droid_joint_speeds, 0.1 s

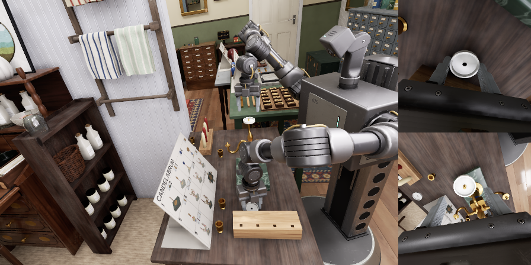R joints 147 31 -109 124 -69 46 129, 385 -191 316, 1 3 -100, -83 56 1, 76. L joints 109 11 -127 103 -54 12 -94, 507 119 23, 0 0 -100, -100 7 0, 54. Torso joints 582. Base. Camera 728 692 780, -9 -85 -51, -97 19 -15

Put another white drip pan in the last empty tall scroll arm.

[0.00, 0.00, 0.00, -0.01, 0.00, 0.00, -0.01, 0.31, 0.36, 0.07, 0.17, 0.11, -0.15, 0.33, -0.04, 0.60, 0.000, 0.000, 0.000, 0.00]
